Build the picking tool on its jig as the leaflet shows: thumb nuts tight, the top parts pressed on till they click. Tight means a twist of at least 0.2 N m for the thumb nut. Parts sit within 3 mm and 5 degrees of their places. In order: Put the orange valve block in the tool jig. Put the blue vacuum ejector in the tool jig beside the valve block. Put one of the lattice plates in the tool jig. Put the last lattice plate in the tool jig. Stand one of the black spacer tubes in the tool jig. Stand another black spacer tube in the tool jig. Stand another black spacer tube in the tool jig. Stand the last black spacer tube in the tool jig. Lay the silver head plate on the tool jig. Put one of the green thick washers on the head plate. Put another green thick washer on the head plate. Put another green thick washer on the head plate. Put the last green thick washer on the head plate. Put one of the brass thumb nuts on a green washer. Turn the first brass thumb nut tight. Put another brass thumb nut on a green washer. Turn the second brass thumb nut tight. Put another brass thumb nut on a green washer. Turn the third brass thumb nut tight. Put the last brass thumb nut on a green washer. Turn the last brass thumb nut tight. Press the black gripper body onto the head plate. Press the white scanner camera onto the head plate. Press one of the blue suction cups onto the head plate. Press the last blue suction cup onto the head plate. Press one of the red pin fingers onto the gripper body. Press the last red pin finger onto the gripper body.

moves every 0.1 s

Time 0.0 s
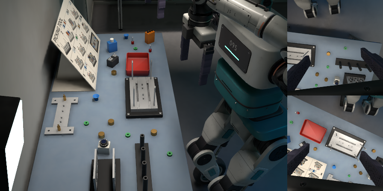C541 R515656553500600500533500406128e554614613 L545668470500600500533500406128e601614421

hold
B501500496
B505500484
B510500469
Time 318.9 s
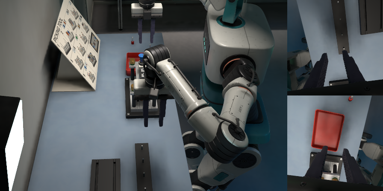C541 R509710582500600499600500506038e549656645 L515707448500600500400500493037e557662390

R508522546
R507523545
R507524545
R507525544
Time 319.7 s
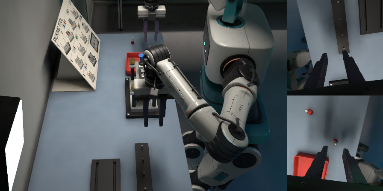C541 R515731618500600499600500506038e578670659 L515707448500600500400500493037e557662390

hold
hold
hold
hold
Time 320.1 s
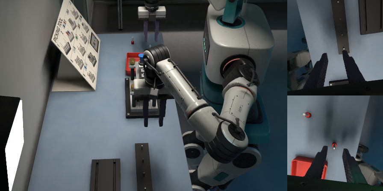C541 R515732620500600500600500506038e579670659 L515707448500600500400500493037e557662390

hold
R499499499
hold
hold
hold
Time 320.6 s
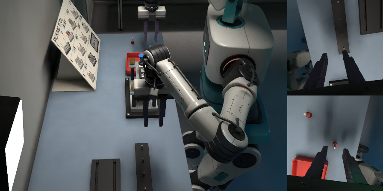C541 R515732619500600500600500506038e578670659 L515707448500600500400500493037e557662390

R500510501
R500520501
R500525501
R500525500e500502499
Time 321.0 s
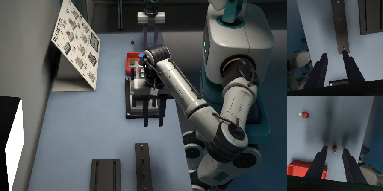C541 R515741620501600500600499506038e578671659 L515707448500600500400500493037e557662390

R500522500
R500516500
R500510500
hold
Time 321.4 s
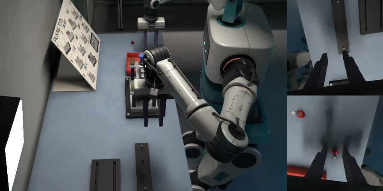C541 R515747620501600500600499506038e578672659 L515707448500600500400500493037e557662390

hold
R500499500500500501462
hold
hold
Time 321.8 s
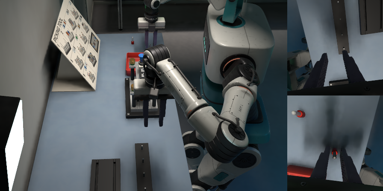C541 R515747620500600500600500506016e579672659 L515707448500600500400500493037e557662390

hold
hold
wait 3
R500482497
R499464493
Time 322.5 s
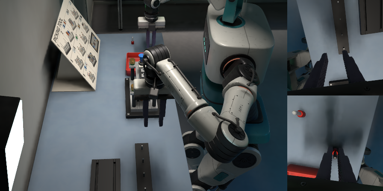C541 R515743619499600500600501506014e579672659 L515707448500600500400500493037e557662390

R499456484
R498456474e479485494
R497460465
R497464460500500499500
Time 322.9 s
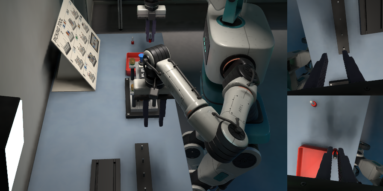C541 R514724608499600500600501506014e571666657 L515707448500600500400500493037e557662390

R497469456
R496472454
R496475452e464478478
R496477451
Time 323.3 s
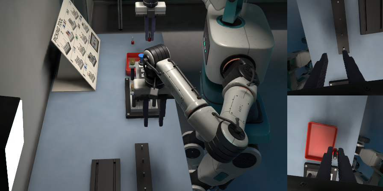C541 R512711588500600501600500506014e554657649 L515707448500600500400500493037e557662390

R495479450
R495481449
R496483449
R496485448e473481462
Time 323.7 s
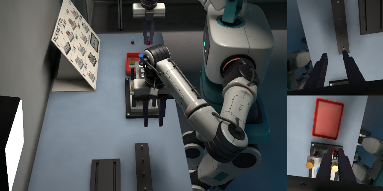C541 R510702565500600501600500506014e538649633 L515707448500600500400500493037e557662390

R495487448e476480458
R495488447
R496490447
R496492447
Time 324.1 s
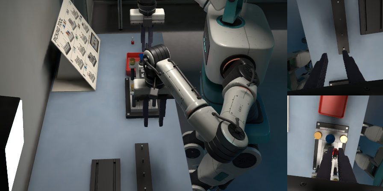C541 R509697542501600501600499506014e528641613 L515707448500600500400500493037e557662390

R495494446e487490451
R495498448e490493452
R496505458e493499462
R497511470 L500500500
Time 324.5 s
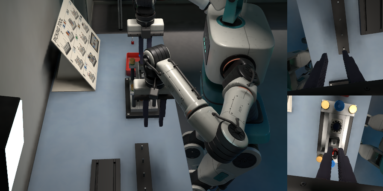C541 R507696520501600501600499506014e523639592 L515707448500600500400500493037e557662390

R498508485
hold
R500500500
hold
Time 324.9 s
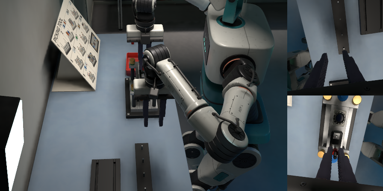C541 R506699516500600500600500506014e522640589 L515707448500600500400500493037e557662390

hold
hold
R500500501
hold
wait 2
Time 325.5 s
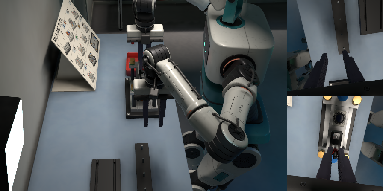C541 R506699516500600500600500506014e522640589 L515707448500600500400500493037e557662390

R499507500
R499514500
R500514500
R500511500
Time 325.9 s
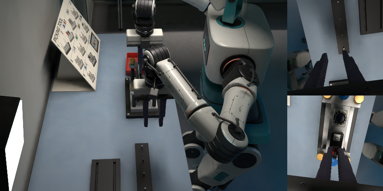C541 R506704516500600500600500506014e521642589 L515707448500600500400500493037e557662390

R500509500
R500508500
R500507500
R500510500
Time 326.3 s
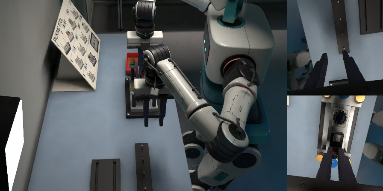C541 R506705516499600500600501506014e521643589 L515706448500600500400500493037e557662390

hold
R500510501
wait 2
R500504501
R500499501
R500498501
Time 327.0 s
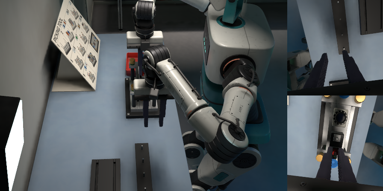C541 R506705516500600500600500506014e521643590 L515707448500600500400500493037e557662390

hold
hold
hold
R500500500500500500500
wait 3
R500500500500500500513
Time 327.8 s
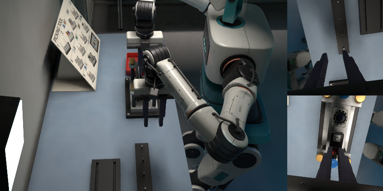C541 R506705516500600500600500506014e521643589 L515707448500600500400500493037e557662390

hold
hold
hold
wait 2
R500499500
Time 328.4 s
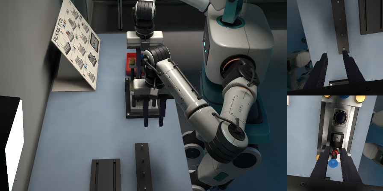C541 R506705516500600500600500506027e521643589 L515707448500600500400500493037e557662390

R500485501
R500468504500500500511
R498471521
R495487541e508496536
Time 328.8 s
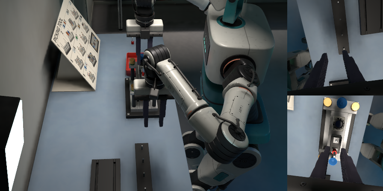C541 R506696519500600500600500506027e523640592 L515707448500600500400500493037e557662390

R493500552
R494507553
R495512552
R494513553e515512543
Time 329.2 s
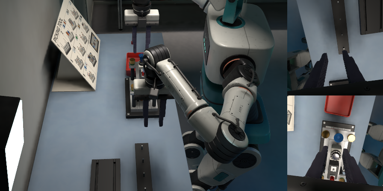C541 R503699546500600499600500506038e527644614 L515707448500600500400500493037e557662390

R494514553e518512540
R494515552e519514537
R495516551
R494515552
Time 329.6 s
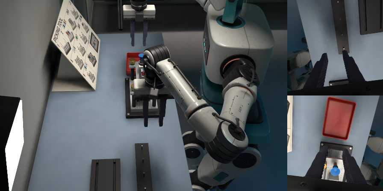C541 R500705569500600499600500507038e536651632 L515707448500600500400500493037e557662390

R494516552
R494517551
R494518550e525512523
R494517551e525510520
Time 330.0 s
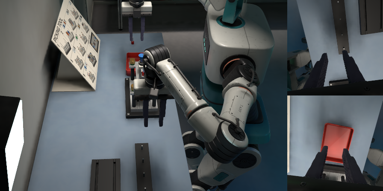C541 R497713592500600499600500507038e547658644 L515707448500600500400500493037e557662390

R494517551e524512518
R495519551e522512515
R494519550
R494519550
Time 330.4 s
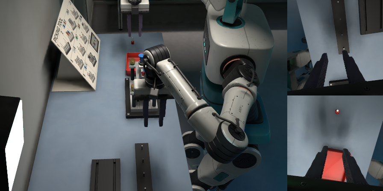C541 R495721615500600499600500507038e558663652 L515707448500600500400500493037e557662390

R494520550
R494521549
R495519542
R497517532
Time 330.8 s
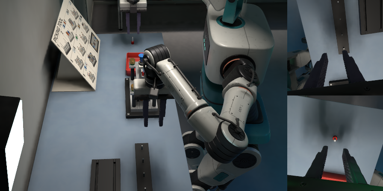C541 R493730635500600499600500507038e564668655 L515707448500600500400500493037e557662390

R498511518
R499504506
hold
hold
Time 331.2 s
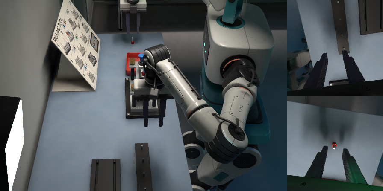C541 R492732638500600499600500507038e565669656 L515707448500600500400500493037e557662390

hold
hold
R499509499
R498519500
R498525500e498501499
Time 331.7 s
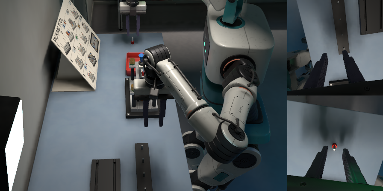C541 R492736638500600500600500506038e565670655 L515707448500600500400500493037e557662390

R499525500e499502500
R500521500
R500517500
R500509500
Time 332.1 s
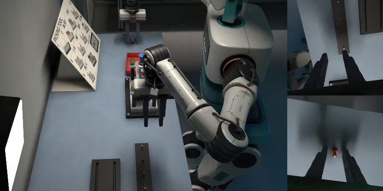C541 R492746638500600500600500506038e564671655 L515707448500600500400500493037e557662390

hold
hold
R500500500500500500462
hold
hold
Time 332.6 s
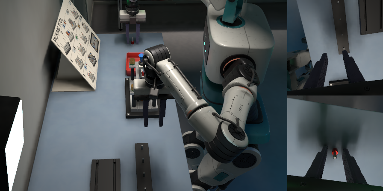C541 R492747638500600500600500506029e564672655 L515707448500600500400500493037e557662390

hold
hold
hold
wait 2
R501487490
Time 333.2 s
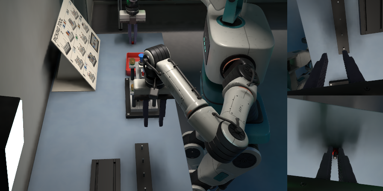C541 R492746637500600500600500506014e564672655 L515707448500600500400500493037e557662390

R503474479
R504470468
R505473460
R505474456500500499500
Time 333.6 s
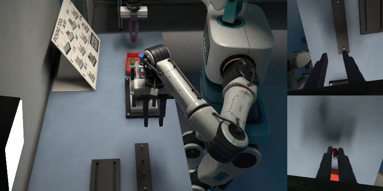C541 R493735624499600500600501506014e562669654 L515707448500600500400500493037e557662390

R505474455e484489492
R506475455e482487490
R506476455e482486489
R505476455
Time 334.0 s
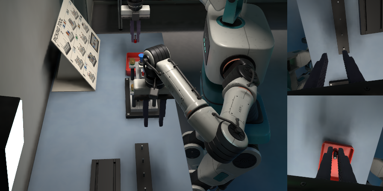C541 R496722602500600500600500506014e555663650 L515707448500600500400500493037e557662390

R505477455
R506477454
R506478454
R505478454
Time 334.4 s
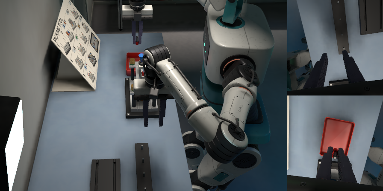C541 R499712581500600500600500506014e544658642 L515707448500600500400500493037e557662390

R505479454e477482474
R505479453e478481471
R506480453e479482468
R506481452e481482466
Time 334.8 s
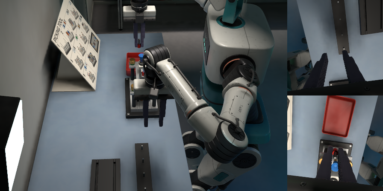C541 R501703560500600501600500506014e534649629 L515707448500600500400500493037e557662390

R506482452
R506483452
R505485451
R506490450
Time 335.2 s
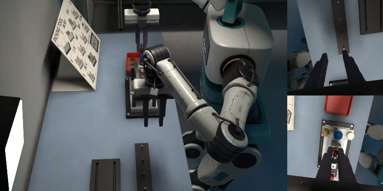C541 R504695538500600500600500506014e526643611 L515707448500600500400500493037e557662390

R506495452e491489459
R504505463
R503513476
R501511489
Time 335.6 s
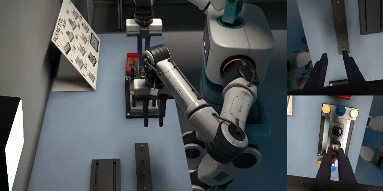C541 R506698524500600500600500506014e523641597 L515707448500600500400500493037e557662390

R500504498
hold
hold
R500507501
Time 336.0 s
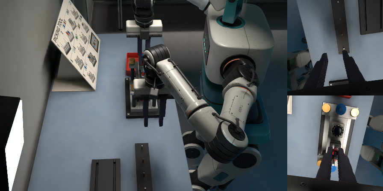C541 R506699524500600500600500506014e523641596 L515707448500600500400500493037e557662390

R500514501
R500514501
R500511500
R500509500
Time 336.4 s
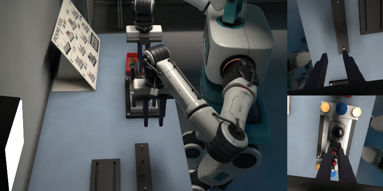C541 R506705524500600500600500506014e522644597 L515707448500600500400500493037e557662390

R500508500
R500507500
R500510500
R500511500
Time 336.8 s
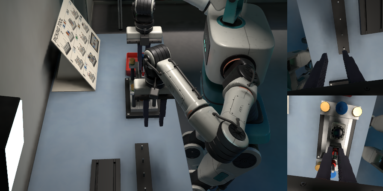C541 R506705524500600499600501506014e521645598 L515706448500600500400500493037e557662390

hold
hold
R500504500
R500499500
R500498500
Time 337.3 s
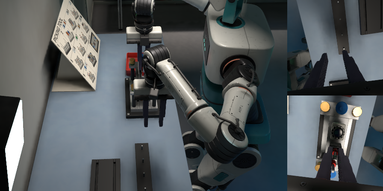C541 R506705524500600500600500506014e521645597 L515707448500600500400500493037e557662390

hold
hold
hold
R500500500
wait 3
R500500500500500500513
hold
hold
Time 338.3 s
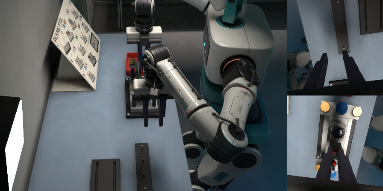C541 R506705524500600500600500506022e521645597 L515707448500600500400500493037e557662390

hold
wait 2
R500499500
R500486500
R501470501500500500540
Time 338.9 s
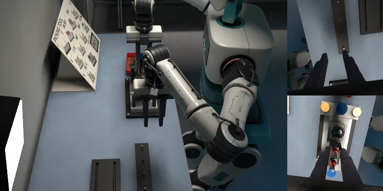C541 R506703524500600500600500506027e522644597 L514707448500600500400500493037e557662390

R510463506500500500540
R521463513500500500540
R528466519501500500540e514481516
R532469521501500500540e516481518
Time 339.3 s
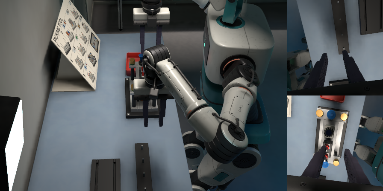C541 R514687529499600500600501506056e526636601 L515707448500600500400500493037e557662390

R534472521500500499524e516485520
R535475522
R531482520
R524490516
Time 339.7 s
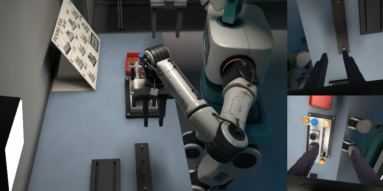C541 R528676538499600499600501506080e533631610 L515707448500600500400500493037e557662390

R514497509
R505500503
hold
hold
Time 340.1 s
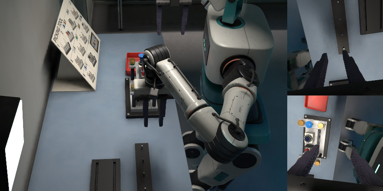C541 R532675541500600500600500506080e534630612 L515707448500600500400500493037e557662390

hold
hold
hold
hold
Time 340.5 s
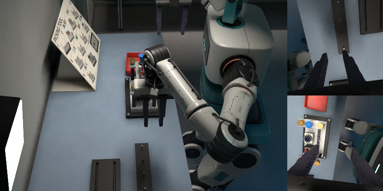C541 R532675541500600500600500506080e534630612 L515707448500600500400500493037e557662390

hold
hold
hold
